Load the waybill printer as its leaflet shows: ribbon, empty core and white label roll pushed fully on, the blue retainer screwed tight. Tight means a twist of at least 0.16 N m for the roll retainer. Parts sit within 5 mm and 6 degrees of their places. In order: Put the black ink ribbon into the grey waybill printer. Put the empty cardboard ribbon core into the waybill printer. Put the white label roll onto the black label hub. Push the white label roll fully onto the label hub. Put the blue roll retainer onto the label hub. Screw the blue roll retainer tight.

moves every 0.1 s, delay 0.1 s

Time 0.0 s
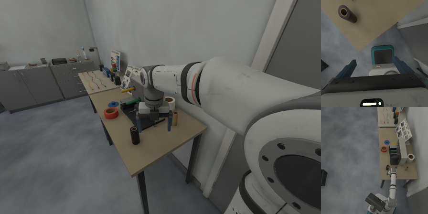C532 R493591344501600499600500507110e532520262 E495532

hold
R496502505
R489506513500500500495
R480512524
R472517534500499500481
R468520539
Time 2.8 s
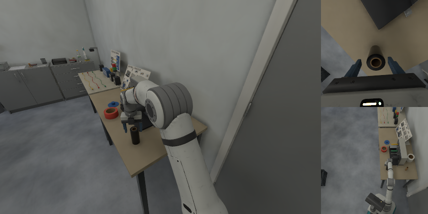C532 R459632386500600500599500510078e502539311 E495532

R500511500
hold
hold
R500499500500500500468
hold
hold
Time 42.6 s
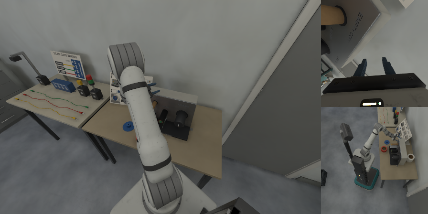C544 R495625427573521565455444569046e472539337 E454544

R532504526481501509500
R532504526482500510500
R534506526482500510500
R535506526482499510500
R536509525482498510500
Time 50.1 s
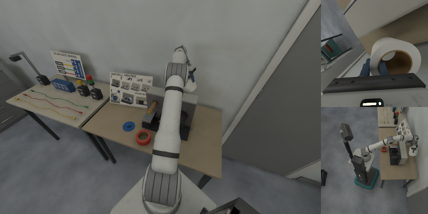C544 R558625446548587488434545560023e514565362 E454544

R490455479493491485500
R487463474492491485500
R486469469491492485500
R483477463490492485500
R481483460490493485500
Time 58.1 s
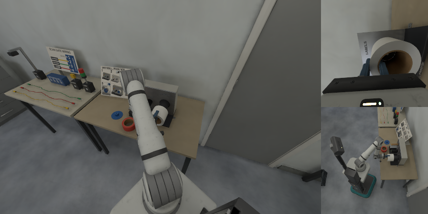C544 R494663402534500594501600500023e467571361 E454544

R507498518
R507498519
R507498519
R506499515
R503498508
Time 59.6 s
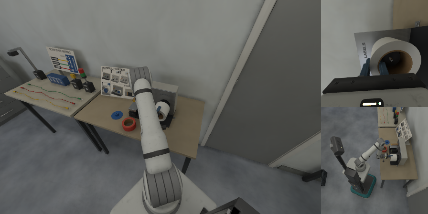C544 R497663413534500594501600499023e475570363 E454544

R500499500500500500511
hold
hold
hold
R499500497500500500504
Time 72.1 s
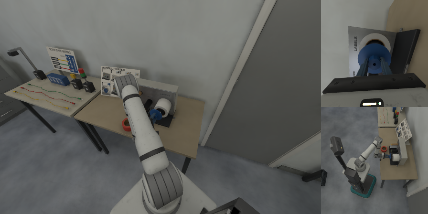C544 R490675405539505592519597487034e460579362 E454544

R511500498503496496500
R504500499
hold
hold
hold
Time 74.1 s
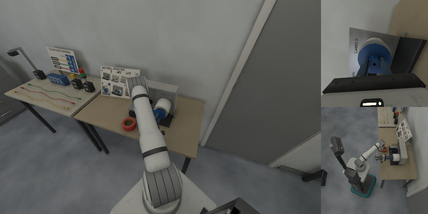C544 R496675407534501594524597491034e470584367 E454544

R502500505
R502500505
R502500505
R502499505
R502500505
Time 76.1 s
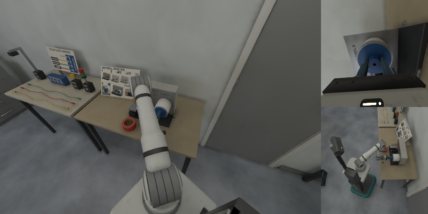C544 R497675411534500594487599504034e474583368 E454544

R500499500519500556500
R501499500519500556500
R501499500519500556500
R501499500520500556500
R501499500520500556500
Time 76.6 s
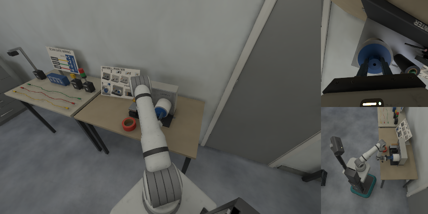C544 R497675411534501594413540531034e474583368 E454544

R501499500520500556500
R501499500520501556500
R501499500520501556500
R502499500520501556500
R502499500520501557500
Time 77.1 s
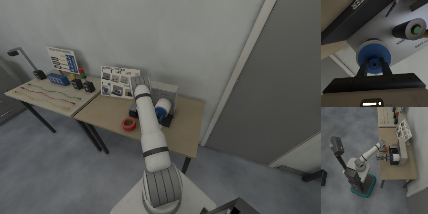C544 R497675412534500594424442528034e474583368 E454544

R502499500520501557500
R502499499519501556500
R502499499519501556500
R502499499519501556500
R502500499519501556500
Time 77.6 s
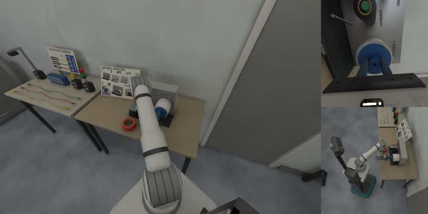C544 R497675412534500594508400497034e474583368 E454544

R502500499519501556500
R502500499519500557500
R502500499519500554510
R502500499512500536509
R502500499504500513500
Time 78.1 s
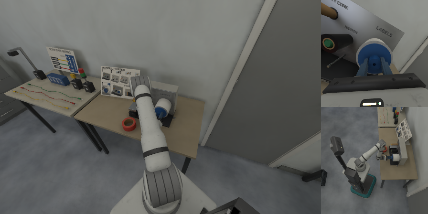C544 R498675412534500594583453470040e474583368 E454544

R500500500493500482500
R499500500485500459500
R500500500481500447500
R500500500480500444500
R500500500480500444500
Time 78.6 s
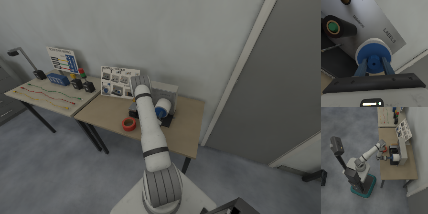C544 R498675412534500594550415482043e474583368 E454544

R500500500480500444500
R500499500480500444500
R500500500480500444500
R500500500480499444500
R500500500480499444500
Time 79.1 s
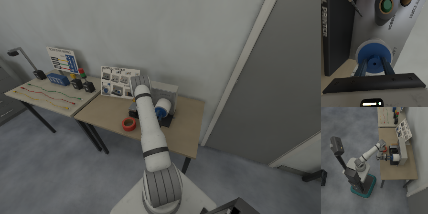C544 R498675412534500594457411516043e474583368 E454544

R501499500480500444500
R500499500480500444500
R500500500480500444500
R500500500480500444500
R500500500480500444500
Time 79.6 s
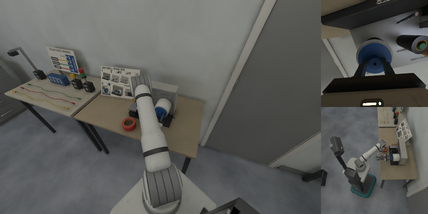C544 R498675412534500594406493534043e474583368 E454544

R500500500480499444500
R500500500480499445500
R500500499480500445500
R500500500480500444500
R500500500480500444500
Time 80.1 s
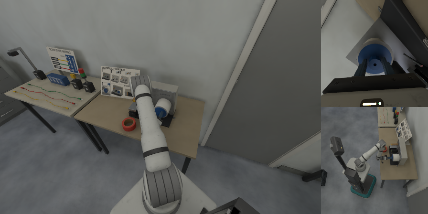C544 R498675412534501594446582519043e474583368 E454544

R501500500480500444500
R500499500480499444500
R500499500480499444500
R500500500480500444500
R500500500480500444500
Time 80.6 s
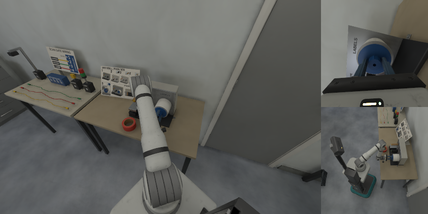C544 R498675412534500594538592486043e474583368 E454544

R499500500480500444500
R500499500480500444500
R500500499481500448500
R500500500487500466500
hold
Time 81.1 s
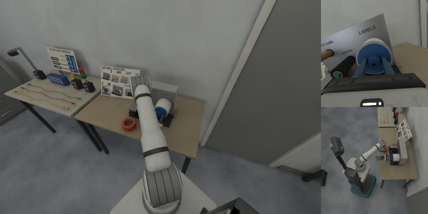C544 R498675412534500594593517466043e474583368 E454544

R500500500499500497500
hold
hold
hold
R501499500501500502487
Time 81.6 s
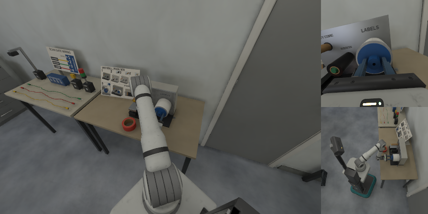C544 R498675412534501594593510466043e474583368 E454544

R501499500502500506500
R500500500508500523500
R500500500515500542500
R501500499519501553500
R501500499520501556500
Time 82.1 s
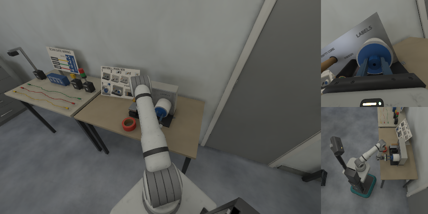C544 R497675412534500594582549470035e474583368 E454544

R501500499520501556500
R501500499520501556500
R501500499520501556500
R501500499520501556500
R501500499519501556500
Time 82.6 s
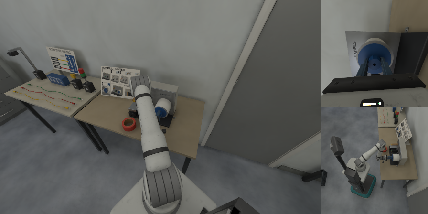C544 R498675412534500594502600499035e474583368 E454544

R501500499519500556500
R501500499519500556500
R501499499520500556500
R501499499520501556500
R502499499519501556500
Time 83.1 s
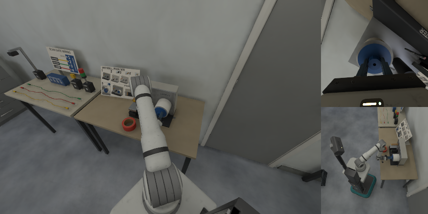C544 R498675412534500594421554529035e474583368 E454544

R502499499519500556500
R502499499520501556500
R502499499520501556500
R502499499520501556500
R502499499520501556500
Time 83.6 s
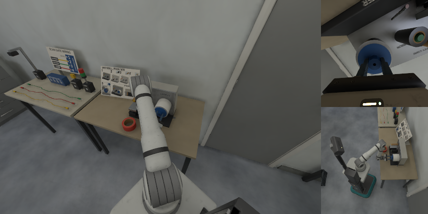C544 R497675412534501594416456531035e474583368 E454544

R502499499520501556500
R502499499520501556500
R503499499519501556500
R503500499519501556500
R503500499519501556500
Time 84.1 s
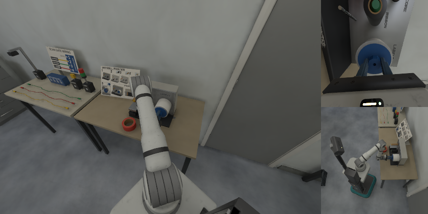C544 R498675412533500594492400503035e475583368 E454544

R503500499519501556500
R503500499519501556500
R503500499519501556500
R503500499517501553510
R503500499511501536508
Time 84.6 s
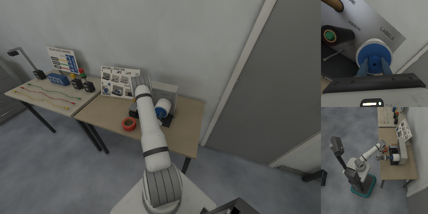C544 R498675412534499594576441472035e474583368 E454544

R502500499503500513500
R502500499493500482500
R502500499485500459500
R502500499480500446500
R501500500479500444500
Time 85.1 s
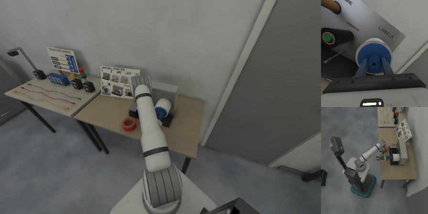C544 R498675412534501594567430476043e474583368 E454544

R500500500480500444500
R500500500480499444500
R500500500480499444500
R500499500480500444500
R500500500480500444500
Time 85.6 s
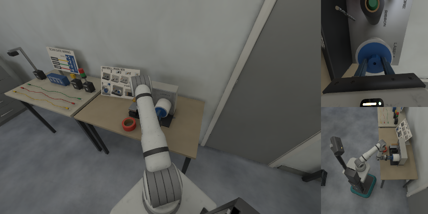C544 R498675412534501594478403509043e474583368 E454544

R500500500480500444500
R500500500480499444500
R500500500480499444500
R500500500480500444500
R500500500480500444500
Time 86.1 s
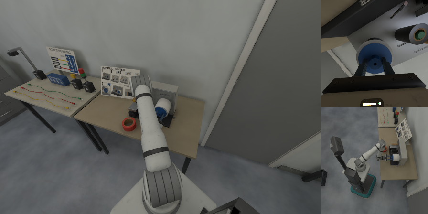C544 R498675412534501594410471533043e474583368 E454544

R500499499480500444500
R500499499480499444500
R500499500480499444500
R500500500480500444500
R500500500480500444500
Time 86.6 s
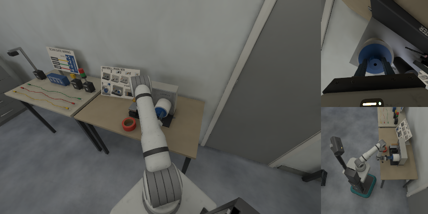C544 R498675412534500594430567525043e474583368 E454544

R500500500480500445500
R501500500480500445500
R500500500480500444500
R500500500479499444500
R500499500479499444500
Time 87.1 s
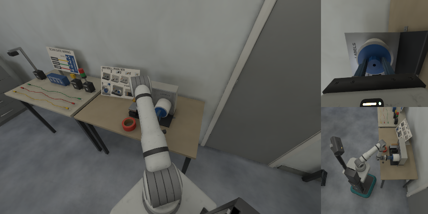C544 R498675412535500594517598494043e474583369 E454544

R501499500480500444500
R500500500480500444500
R499500500480500444500
R500500500481500448500
R500500500487500466500
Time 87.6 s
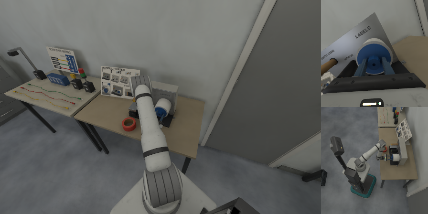C544 R498675412534500594588535468043e474583368 E454544

R500500500
R500499500499500498500
hold
hold
R500500500501500501487
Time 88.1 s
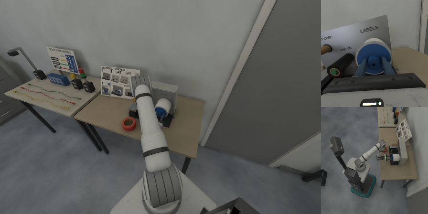C544 R498675412534501594593513466043e474582368 E454544

R500500499502500505500
R500500500508500523500
R501500500515500542500
R502500499519501553500
R502500499520501555500
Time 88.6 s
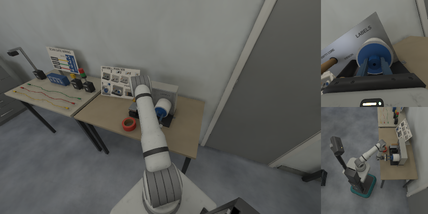C544 R498675412534501594581551471035e474583368 E454544

R502500499520501556500
R502500499520501556500
R503500499520501556500
R503500499520501556500
R503500499520502556500
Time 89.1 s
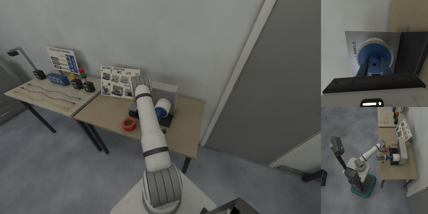C544 R498675412534500594501600499035e474583368 E454544

R503500499520502556500
R502500499520501556500
R502499499520501556500
R502499499520501556500
R502499499520501556500
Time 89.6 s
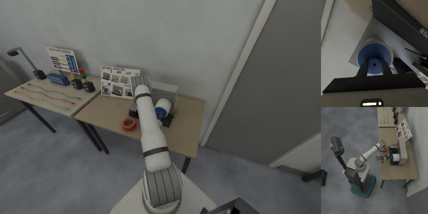C544 R498676412535500594420553529034e474583368 E454544

R502499499520501556500
R503499499520501556500
R503499499520501556500
R503499499520501556500
R503499499520501556500
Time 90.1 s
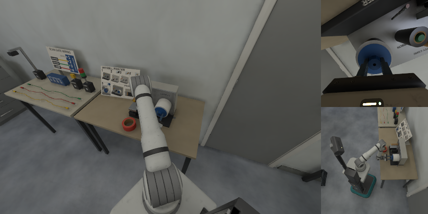C544 R498676412534501594416456531034e474583368 E454544

R503499499519501556500
R503499499519501556500
R503499499519501556500
R504500499520502556500
R504500499519502556500
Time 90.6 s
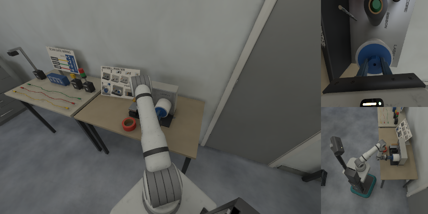C544 R498675412533501594492400504034e475583368 E454544

R504500499519502556500
R503500499519501556500
R503500499519501557500
R503500499518501553510
R503500499512501536509
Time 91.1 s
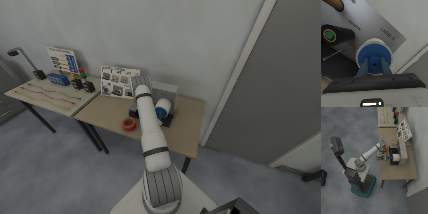C544 R498675412534500594576440473034e475583368 E454544

R503500499504501513500
R501500499493500484500
R500500500485499461500
R500500500481499449500
R500500500480500446500
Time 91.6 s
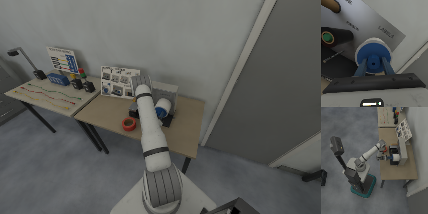C544 R498675412534501594567430477043e475583369 E454544

R500500500480500446500
R500500500481500446500
R501500500481499446500
R500500500480499446500
R500499500480500446500
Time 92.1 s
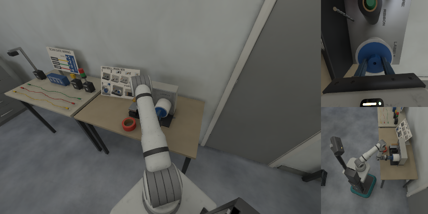C544 R498675412534501594482402508043e475583368 E454544

R500500499481500446500
R500500500481500446500
R500500500480499446500
R500499500480499446500
R500500499480500446500
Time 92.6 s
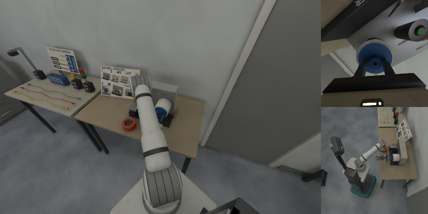C544 R498675412535501594413464533043e474582368 E454544

R500500500481500446500
R500500500481499446500
R500500500480499447500
R501500500480500446500
R500499500481500446500
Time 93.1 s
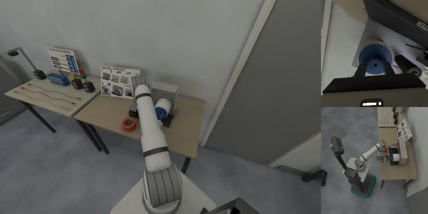C544 R498675412535501594423558528043e474583368 E454544

R500500500482499449500
R500499500488499467500
R500499500495500486500
hold
R500500500
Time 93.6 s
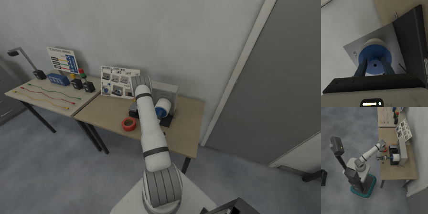C544 R498675412535500594469594511043e474583369 E454544

hold
R500500499500500501487
R500500500500500502500
R500500500504500511500
R500500500511500530500
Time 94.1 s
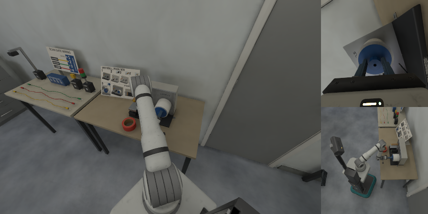C544 R498675412535501594467594512038e474583368 E454544

R500498500518500546500
R500498500520500554500
R501497500521500554500
R501497500521500554500
R502497499521501554500
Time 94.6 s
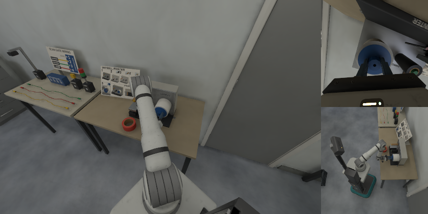C544 R498676412534501594412535532035e475583368 E454544

R502496499521501554500
R503496499521501554500
R504496499521501555500
R504496498521501555500
R505497498521501554500
